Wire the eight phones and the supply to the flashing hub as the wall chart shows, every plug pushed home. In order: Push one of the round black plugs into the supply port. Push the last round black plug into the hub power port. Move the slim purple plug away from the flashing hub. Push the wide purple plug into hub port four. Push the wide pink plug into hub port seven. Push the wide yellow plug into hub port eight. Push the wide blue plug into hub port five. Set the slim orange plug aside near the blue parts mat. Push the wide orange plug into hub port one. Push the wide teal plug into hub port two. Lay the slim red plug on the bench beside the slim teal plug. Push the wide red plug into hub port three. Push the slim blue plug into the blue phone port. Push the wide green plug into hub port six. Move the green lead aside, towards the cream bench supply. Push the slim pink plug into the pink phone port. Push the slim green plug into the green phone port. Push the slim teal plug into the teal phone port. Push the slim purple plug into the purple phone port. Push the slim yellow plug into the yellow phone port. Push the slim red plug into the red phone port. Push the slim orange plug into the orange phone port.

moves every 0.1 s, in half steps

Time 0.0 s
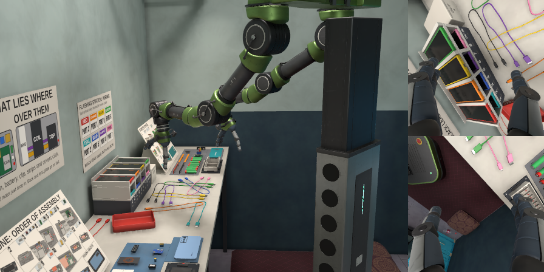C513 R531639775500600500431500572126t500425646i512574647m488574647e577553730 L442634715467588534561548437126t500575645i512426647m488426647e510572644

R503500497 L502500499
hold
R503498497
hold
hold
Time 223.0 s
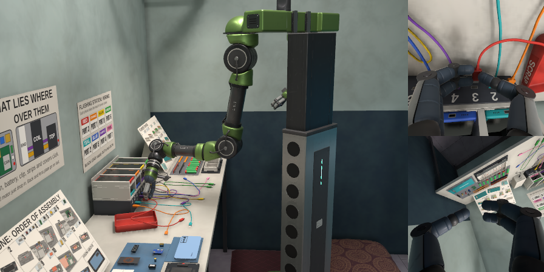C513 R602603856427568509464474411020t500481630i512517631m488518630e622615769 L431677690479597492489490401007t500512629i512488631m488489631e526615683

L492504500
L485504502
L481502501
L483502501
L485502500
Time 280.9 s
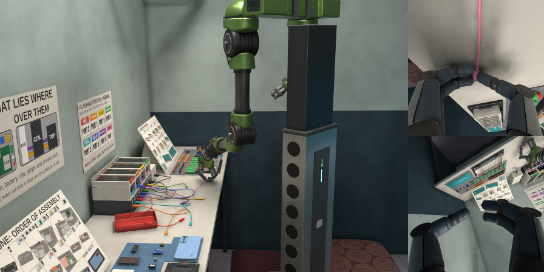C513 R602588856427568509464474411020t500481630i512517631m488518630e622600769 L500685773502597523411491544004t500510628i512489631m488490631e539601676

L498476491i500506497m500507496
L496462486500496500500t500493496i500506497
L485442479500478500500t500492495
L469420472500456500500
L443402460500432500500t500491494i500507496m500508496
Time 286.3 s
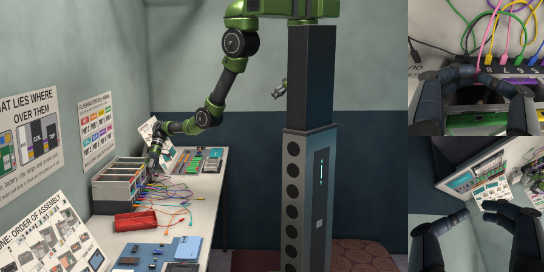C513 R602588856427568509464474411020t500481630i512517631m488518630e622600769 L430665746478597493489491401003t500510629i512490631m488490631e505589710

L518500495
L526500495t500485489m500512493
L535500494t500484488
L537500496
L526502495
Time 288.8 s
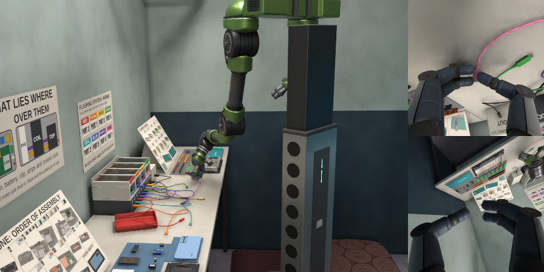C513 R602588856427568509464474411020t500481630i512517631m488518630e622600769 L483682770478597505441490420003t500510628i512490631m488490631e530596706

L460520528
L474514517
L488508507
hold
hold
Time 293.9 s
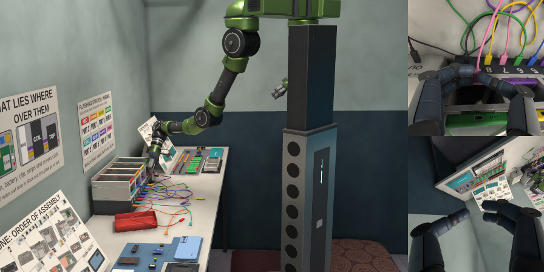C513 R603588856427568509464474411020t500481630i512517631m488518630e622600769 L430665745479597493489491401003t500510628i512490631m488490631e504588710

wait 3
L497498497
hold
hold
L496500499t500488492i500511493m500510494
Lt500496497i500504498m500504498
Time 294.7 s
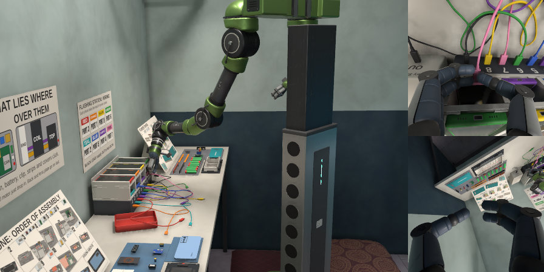C513 R602588856427568509464474411020t500481630i512517631m488518630e622600769 L430665745478597493489491401003t500510628i512490631m488490631e505589710

Lt500501500i500499500m500499500
Lt500502500i500498500m500498500
Lt500504500i500496500m500496500
Lt500505500i500495500m500494500
Lt500505501i500495500m500493500
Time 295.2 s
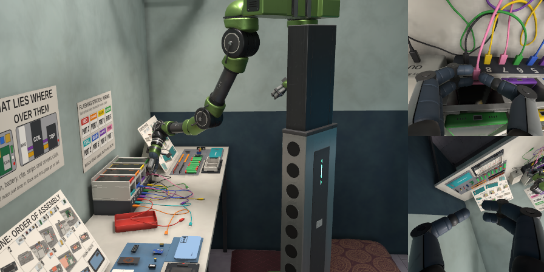C513 R602588856427568509464474411020t500481630i512517631m488518630e622600769 L430665745478597493489491401009t500514628i512487631m488488631e505589710

Lm500493500
Lt500502501m500493501
Lm500493501
L499500502502500501500t500501500
L504504499510500501500
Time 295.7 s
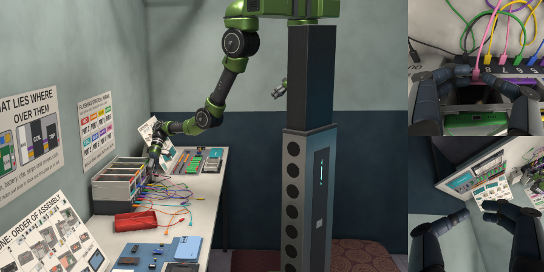C513 R602588856427568509464474411020t500481630i512517631m488518630e622600769 L430665745478597494489491401017t500517629i512483631m488484630e505589709

L511508497520500504500
L510510495518498503500
L507512496m500500501
Lm500503500
L502506499
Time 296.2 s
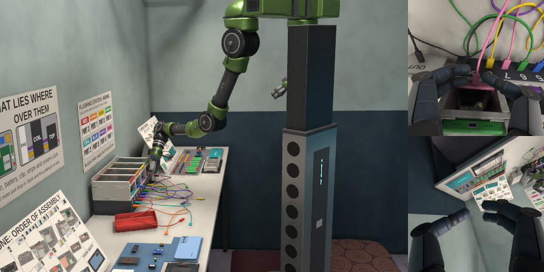C513 R602588856427568509464474411020t500481630i512517631m488518630e622600769 L431667745476597503490500401019t500518629i512483631m488481631e509592705

hold
Lt500496500i500505500m500504500
Lt500495500m500505500
Lt500495500i500505500m500505500
Lt500495500i500506500m500505500
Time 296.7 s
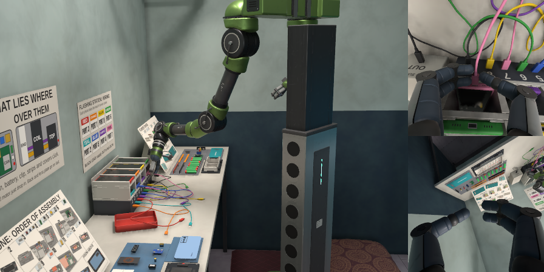C513 R602588856427568509464474411020t500481630i512517631m488518630e622600769 L432667745476597503490500401010t500514629i512488631m488486631e509592705

Lt500501500i500505500m500501500
Lt500501500i500506500
Lt500495498i500503498m500504498
Lt500488493i500507495m500509495
Lt500482488i500510492m500513493
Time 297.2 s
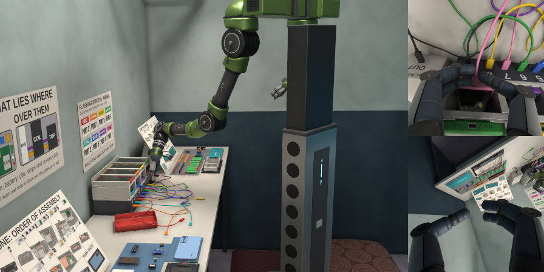C513 R602588856427568509464474411020t500481630i512517631m488518630e622600769 L432667745476597503490500401005t500512629i512491631m488488631e509592705

Lt500482487i500512491m500514492
Lt500484488i500512492
L501502498501500498500t500484489
hold
L499502498499500498500
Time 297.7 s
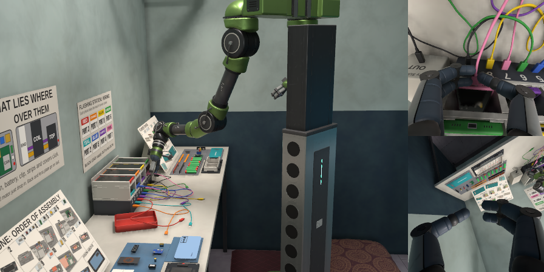C513 R602588856427568509464474411020t500481630i512517631m488518630e622600769 L432667745477597503489501401004t500511628i512492630m488488630e509592705

hold
L494502498499500498500
L490502499
L485500500501500498500
L483500501
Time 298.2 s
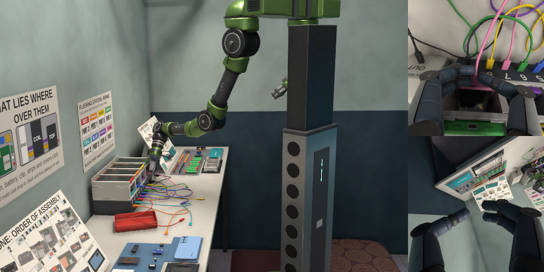C513 R603588856427568509464474411020t500481630i512517631m488518630e622600769 L431667745479598502489500401004t500511628i512491630m488488630e507591706

L479500500
L477502499500500500500
L477502501
L482502503
hold
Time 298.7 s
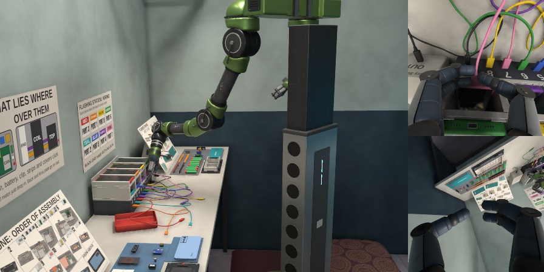C513 R603588856427568509464474411020t500481630i512517631m488518630e622600769 L430667745479598502489500401004t500511628i512491630m488488630e506590707

L485500502
L492500500
L498500499
L501502498
hold
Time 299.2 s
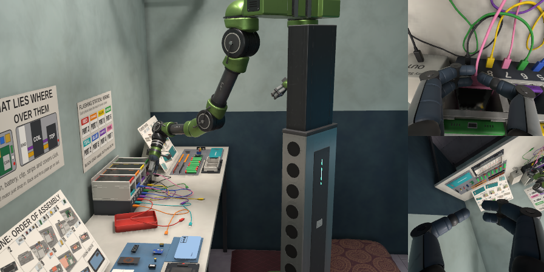C513 R602588856427568509464474411020t500481630i512517631m488518630e622600769 L431667745479598502489500401004t500510628i512491630m488488630e507591706

hold
hold
Lt500487491i500510494m500512494
Lt500495496i500503497m500505497
Lt500504501i500494500m500498500
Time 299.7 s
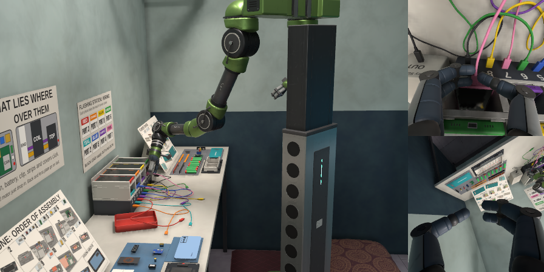C513 R602588856427568509464474411020t500481630i512517631m488518630e622600769 L431667745479598502489500401005t500511628i512491630m488487630e507591706

Lt500508501i500491500m500495500
Lt500508502i500491501m500495501
Li500495501
Lm500497500
L500500500t500500501m500497500
L504494499t500499500
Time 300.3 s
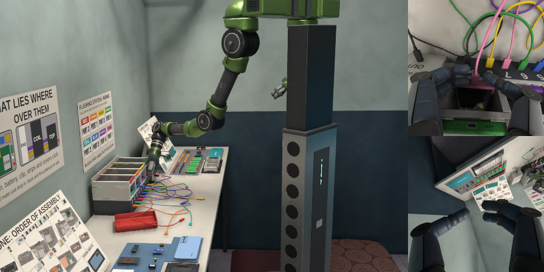C513 R602588856427568509464474411020t500481630i512517631m488518630e622600769 L430667745479598502489500401020t500519630i512482631m488483630e507591706

L508480500
L513466498
L518456497m500501501
L532458503507486504500t500501500m500501500
L556470517521464513500
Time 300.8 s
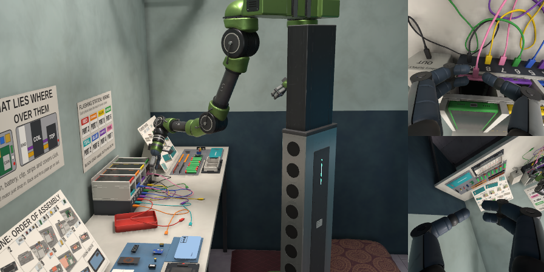C513 R602588856427568509464474411020t500481630i512517631m488518630e622600769 L434659745478598503491501400020t500519630i512482631m488482631e511593704

L576488525534442519500
L586500528542428519500
L584510525543420515500
L577516521541416508500
L570522517538414499500
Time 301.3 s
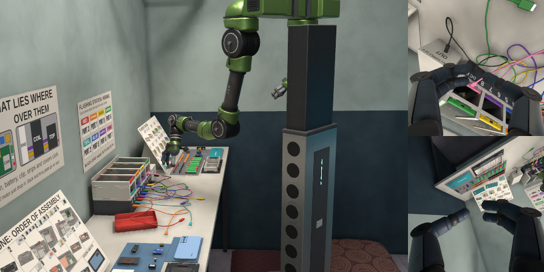C513 R602588856427568509464474411020t500481630i512517631m488518630e622600769 L451658752460591514541531414021t500520630i512482631m488482631e524598695

L566526516532412491500
L561530512526412483500
L555530510518410476500
L550532507510412467500
L545534503503414461500
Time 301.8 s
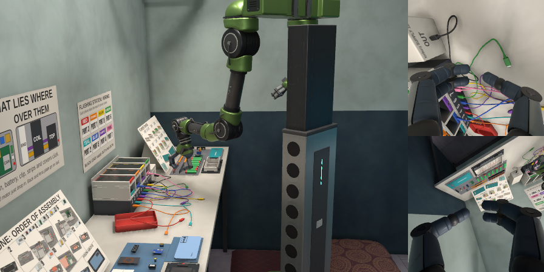C513 R602588856427568509464474411020t500481630i512517631m488518630e622600769 L464664754465594503588534467021t500520630i512482631m488482631e525599694

L539538495495418453500
L535542488487422446500
L526538483484436447500
L518528480486452456500
L513518483490470470500
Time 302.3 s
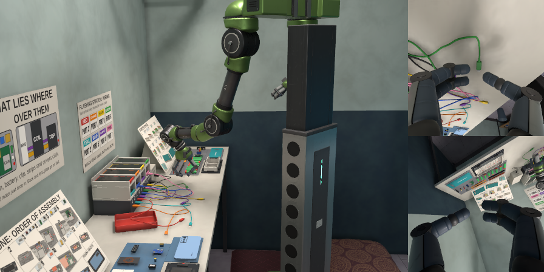C513 R602588856427568509464474411020t500481630i512517631m488518630e622600769 L473673752505599485598498519021t500520630i512482631m488482631e514595701

L508512488495484482500
L504506493497492491500
hold
hold
hold
hold
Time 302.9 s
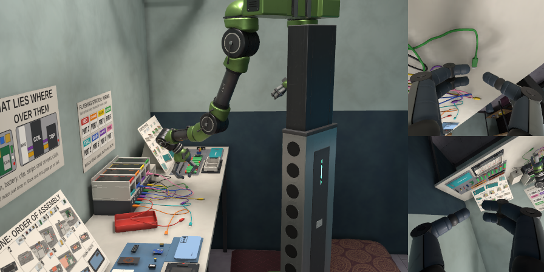C513 R602588856427568509464474411020t500481630i512517631m488518630e622600769 L474674750514597482596491527021t500520630i512482631m488482631e511594702

hold
L504520495502506501500
L509538492502510501500
L509548492
L504548495
L501540496
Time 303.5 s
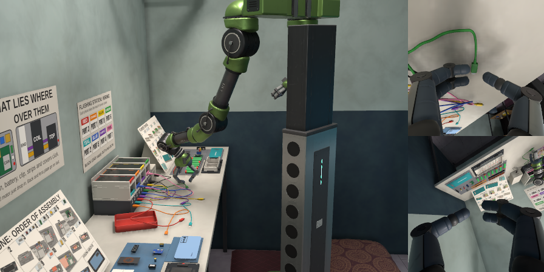C513 R602588856427568509464474411020t500481630i512517631m488518630e622600769 L475681750514597482597491523021t500520630i512482631m488482631e509593704

L501532496
L499522498
L501516498
hold
hold
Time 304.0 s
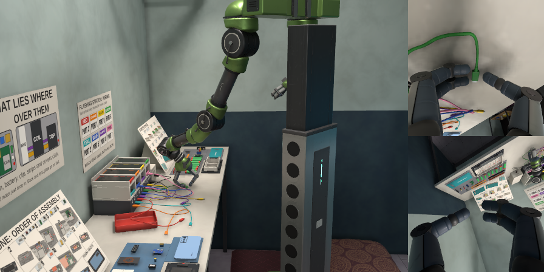C513 R602588856427568509464474411020t500481630i512517631m488518630e622600769 L475685749513598482597491523021t500520630i512482630m488482631e507591706

hold
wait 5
L501502496t500495499i500504500m500504500
Li500505500m500505500
Lt500495500m500505500
Lt500495500i500505500m500505500
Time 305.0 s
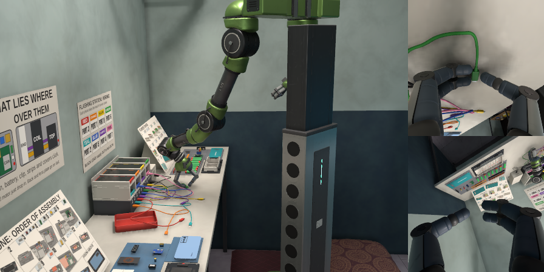C513 R602588856427568509464474411020t500481630i512517631m488518630e622600769 L475686749513598482597491523013t500516629i512486630m488485631e507591705

Lt500495500i500505500m500505500
Lt500495500i500505500m500505500
Lt500501500i500499500m500502500
Lt500497498i500502498m500502498
hold
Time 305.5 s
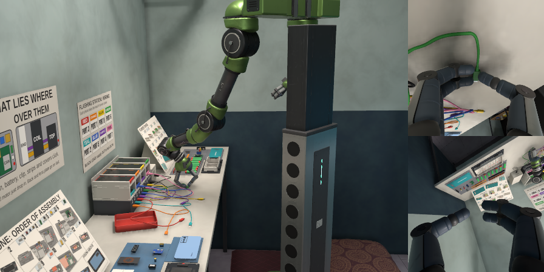C513 R602588856427568509464474411020t500481630i512517631m488518630e622600769 L475685749513598482597491523006t500512629i512489630m488489631e507591705

Lt500496498i500503499m500503498
hold
Lt500496499i500504499m500503499
Lt500496498m500504498
Li500505498
Lt500495497m500505497
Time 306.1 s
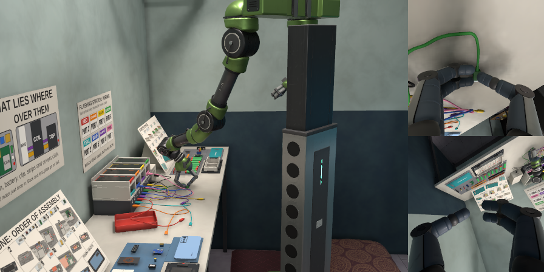C513 R602588856427568509464474411020t500481630i512517631m488518630e622600769 L475685749513598482597491523004t500510629i512489631m488490631e507591705

L501498498i500505497
L500490500t500494496i500506497m500506497
L499476504t500493496
L495464509501504502500
L490452518506520516500t500492495i500507496m500507496
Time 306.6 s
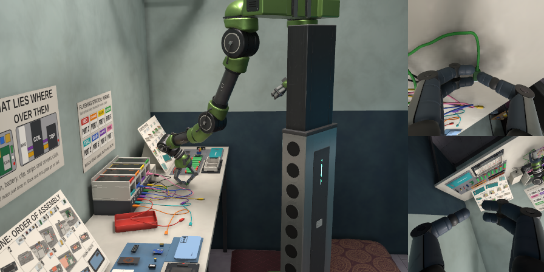C513 R602588856427568509464474411020t500481630i512517631m488518630e622600769 L474680750512598483597492521004t500510629i512490631m488490630e509592704

L484444525514538531500
L482438524518552543500
L481434521521558550500t500491494i500508495m500508496
L474434517518562551500
L467436511514564550500t500490493i500509495m500509495
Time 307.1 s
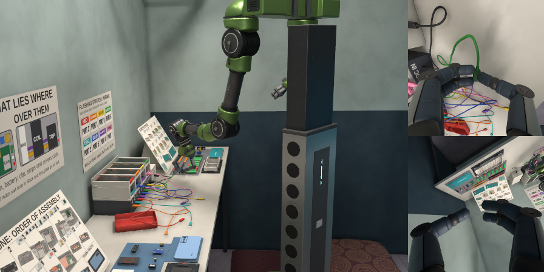C513 R602588856427568509464474411020t500481630i512517631m488518630e622600769 L468666756474596500595526481004t500510629i512490631m488490630e522598696

L459444504506568543500
L452452498499572539500
L445462494488574532500t500488492i500510494m500510495
L440472490480574523500
L433484486471574514500
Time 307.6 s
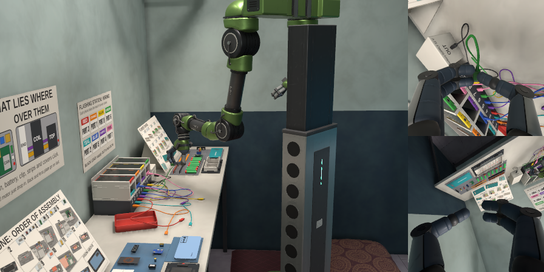C513 R602588856427568509464474411020t500481630i512517631m488518630e622600769 L456656756455588517561544434003t500510629i512490631m488490630e527599692

L430494481463572504500t500487491i500511493m500511494
L428512474457568489500
L431524471454562480500
L444528471459550475500t500486490i500512493m500512493
L458524473469536478500
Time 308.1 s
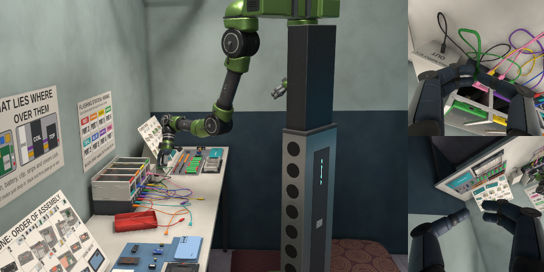C513 R602588856427568509464474411020t500481630i512517631m488518630e622600769 L442659751472596507523514404003t500510629i512490631m488490630e515595702

L478516483483520487500t500485489i500513492m500513493
hold
L499502496498502499500
hold
L501502498
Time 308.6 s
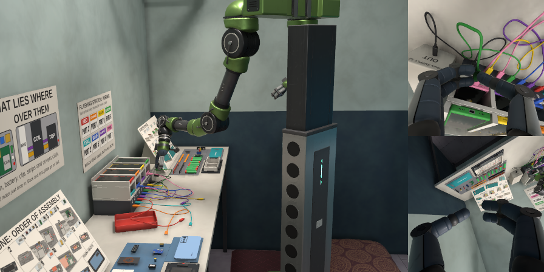C513 R602588856427568509464474411020t500481630i512517631m488518630e622600769 L440661749476597503517508402003t500510629i512490631m488490631e511593705

L500502500
R501492498e501490504 L500492500e499490502
R501476498e501472504 L501476498e500474500
R501456498e500456506 L501456498e500458500
R501444496e502448509 L501444496e500450500
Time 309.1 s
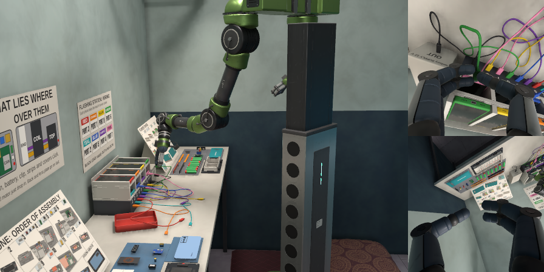C513 R602583856427568509464474411020t500481630i512517631m488518630e622596769 L440655749476597503517508402003t500510629i512490631m488490631e511589705

R501440496e503448511 L501440498e500448500
R501444496e502448509 L501446498e500450500
R501456498e499450502 L501458498e498450501
R501476498e499462496 L501476498e498460501
hold
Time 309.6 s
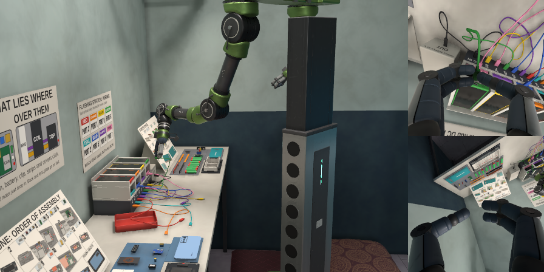C513 R602573856427568509464474411020t500481630i512517631m488518630e622585769 L440645749476597503518508402003t500510629i512490631m488490631e511578705

hold
hold
hold
L502506494496510499500
L501512490490520499500
L500520485482532497500
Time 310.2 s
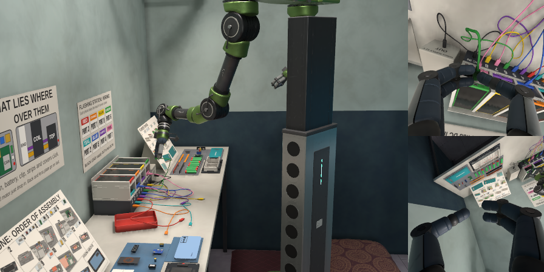C513 R602573856427568509464474411020t500481630i512517631m488518630e622584768 L440646748476597502512505401003t500510629i512490631m488490631e512578705

L496522484478536496500
L488520484480532496500
L481514486486524498500
L483508489492514500500
L488504492496508501500
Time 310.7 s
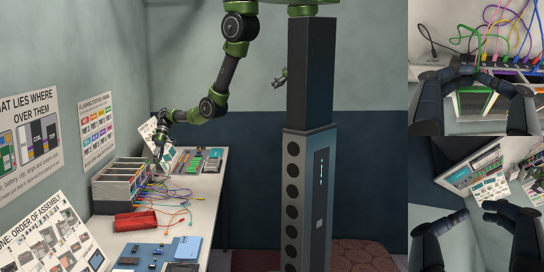C513 R602573856427568509464474411020t500481630i512517631m488518630e622584769 L437650745479598494491492401003t500510629i512490631m488490631e510577707

hold
hold
hold
hold
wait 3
L489502501
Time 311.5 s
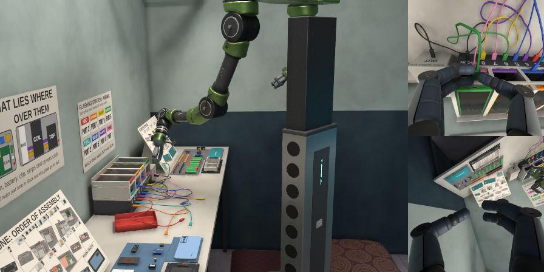C513 R602573856427568509464474411020t500481630i512517631m488518630e622584768 L436650745478597494489491401003t500510629i512490631m488490631e510576707

L479502502
L475502501
L479502500
L484502499
L487500500
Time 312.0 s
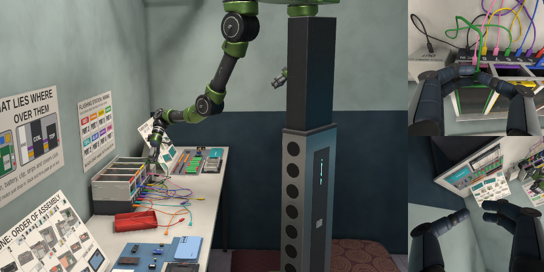C513 R602573856427568509464474411020t500481630i512517631m488518630e622584769 L432650746478597494489491401003t500510629i512490631m488490631e506574709

L490500499
L492500500
L490500499
L487500500
hold
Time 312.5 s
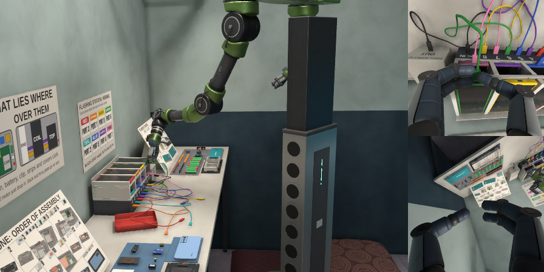C513 R603573856427568509464474411020t500481630i512517631m488518630e622584769 L431650746479597493489491401003t500510629i512490631m488490631e505573710

hold
Li500514491m500513492
hold
hold
L487498500
L484498499
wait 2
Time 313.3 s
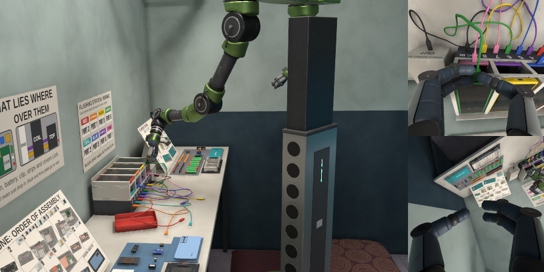C513 R603573856427568509464474411020t500481630i512517631m488518630e622584769 L430650746479597493489491401003t500510629i512490631m488490631e504573710

L494500500
L498500499
L500500500
hold
hold
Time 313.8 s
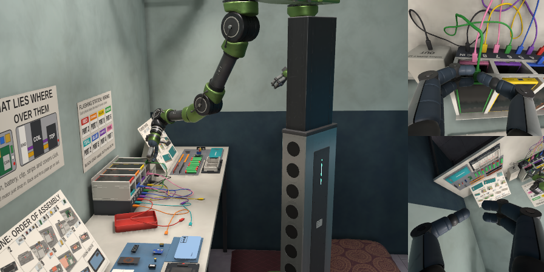C513 R602573856427568509464474411020t500481630i512517631m488518630e622584769 L430650746478597494489491401003t500510629i512490631m488490631e505573710

hold
Lt500488492i500510493m500510494
Lt500496497i500504498m500503498
Lt500501500i500499500m500499500
Lt500502500i500498500m500498500
Lt500504500i500496500m500496500
Lt500505500i500495500m500494500
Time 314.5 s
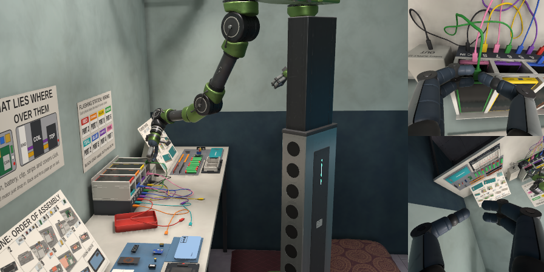C513 R602573856427568509464474411020t500481630i512517631m488518630e622584769 L430650746478597494489491401006t500512629i512488631m488490630e505573710

Lt500505500i500495500m500492501
Lm500491501
Lt500502501m500491502
Lm500492502
L500504500m500492503
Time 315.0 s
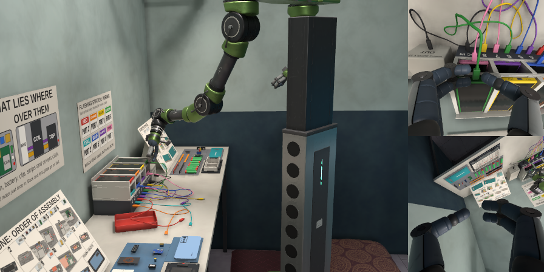C513 R602573856427568509464474411020t500481630i512517631m488518630e622584769 L430649746478597494489491401016t500517629i512484631m488485629e505573710

L505508497508500500500
L510512495518500503500
L511516493516500503500
L508512494m500502500
Lm500504499
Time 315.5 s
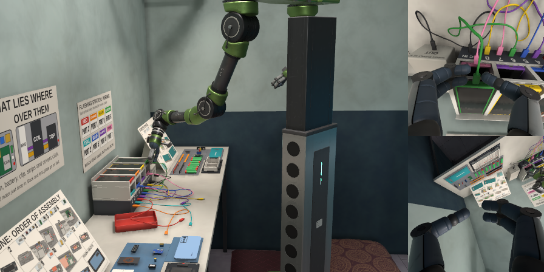C513 R602573856427568509464474411020t500481630i512517631m488518630e622584769 L431651745477597502489499401020t500518630i512484631m488479632e508576706

Lm500505499
hold
Lt500495500i500505500m500506500
L501502498
Lt500495500i500505500m500505500
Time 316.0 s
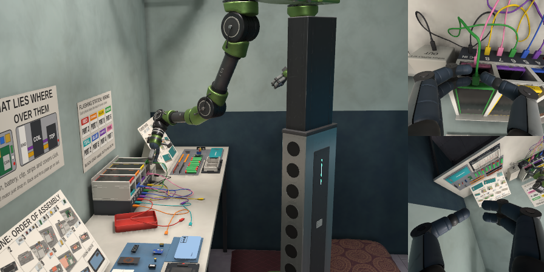C513 R602573856427568509464474411020t500481630i512517631m488518630e622584769 L431652745477597502489499401011t500514630i512487631m488486631e508576705

Lt500495500i500505500m500506500
L501502498t500501500i500505500m500501499
Li500505500
Lt500501499i500506499
Li500506499
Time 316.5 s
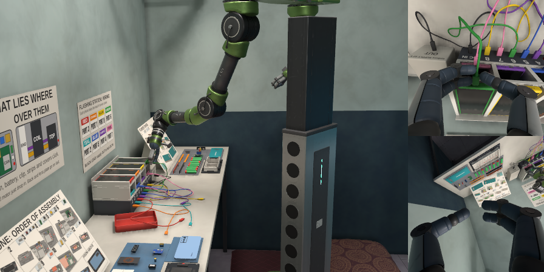C513 R602573856427568509464474411020t500481630i512517631m488518630e622584769 L431652745477597502489499401008t500515630i512492631m488487631e508576706

L501502498501500498500t500495497i500502498m500503498
Lt500489493i500506495m500508496
L496502499501500496500t500483488i500511492m500512493
L494502498t500483488i500512492m500513493
L490500499
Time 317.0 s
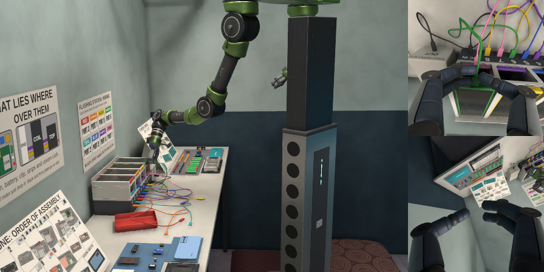C513 R602573856427568509464474411020t500481630i512517631m488518630e622584769 L431652745479598502489500401004t500512627i512493630m488489629e508576706

L485500500m500512494
L482500499500500500500t500486491
L480500498
L477500499
hold
